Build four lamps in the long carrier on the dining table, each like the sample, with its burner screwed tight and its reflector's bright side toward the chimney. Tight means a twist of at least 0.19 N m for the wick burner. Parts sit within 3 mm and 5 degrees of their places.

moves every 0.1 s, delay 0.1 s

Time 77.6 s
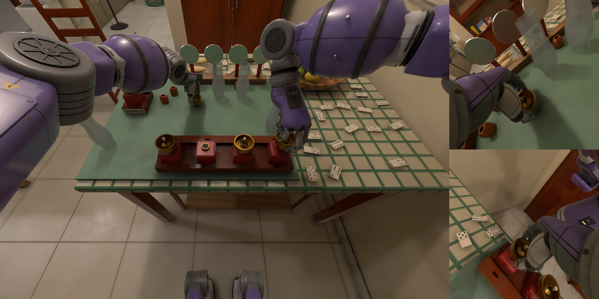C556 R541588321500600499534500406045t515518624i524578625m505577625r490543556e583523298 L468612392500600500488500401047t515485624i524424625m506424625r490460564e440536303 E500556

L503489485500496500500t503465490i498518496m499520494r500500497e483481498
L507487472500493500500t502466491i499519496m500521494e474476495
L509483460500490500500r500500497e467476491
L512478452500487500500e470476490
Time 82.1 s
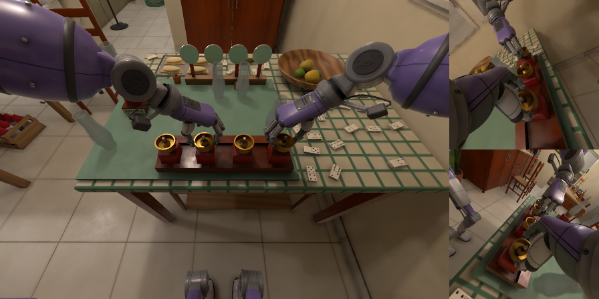C556 R541592321499600499400499494045t514516624i523578625m507576625r490543556e613525273 L487592321501600499403501475046t515485624i524425625m506425626r490457556e406509286 E500556

R500502500499537499500 L499500501500537500500
R500502499500539500500e508487483 L499500501500539500500
R500502499500536501500 L500501501500538500500
R499502499500534500500t506535489e506505490 L500501500500535500500e514508509
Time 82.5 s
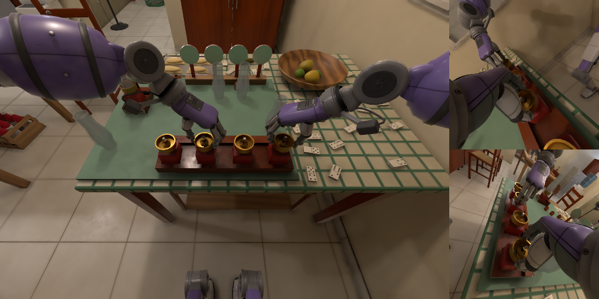C556 R542592321499600498410500543045t514516624i523578625m507576625r490543556e617521267 L487592321501600498403501524045t515485624i524425625m506425626r490457556e406524289 E500556

R499502499500535500500 L500501501500536500500
R499502499500539499500 L500501501500539501500
R499502499500541499500e498527505 L500501501501541501500e536502518
R499502500500547500500 L499501500501546501500
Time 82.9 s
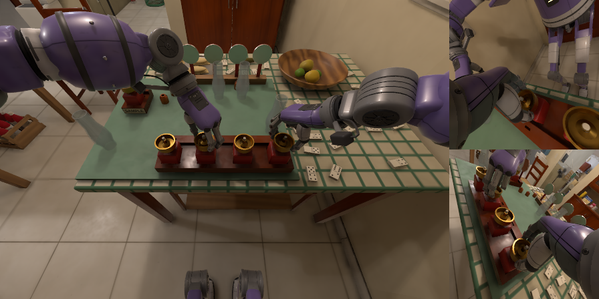C556 R541592321498600499442500581045t514516624i523577625m507576625r490543556e618523264 L487592321500600498428502569045t514485624i524425625m506425626r490457556e417528296 E500556

R501502500500553500500 L500501500501552501500e546498517
R499502500500551499500 L500501501500551501500e544493513
R499501501500544499500 L500500501500543501500
R499501501500530499500 L500500501500529501500
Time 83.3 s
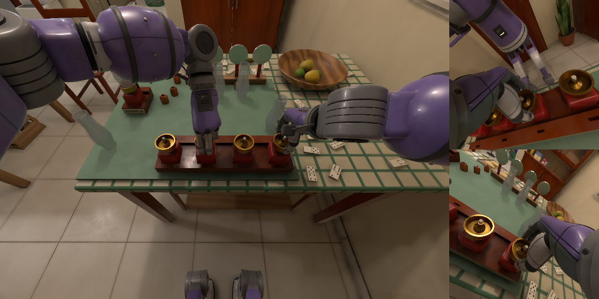C556 R541592321497600500508501600045t515516624i523577625m507576625r490543556e612531274 L487592320499600499490501599045t514485624i524425625m506425626r490457556e434527303 E500556

R499502500500514499500 L500500501501514501500
R500502500 L500500501501504500500
hold
hold
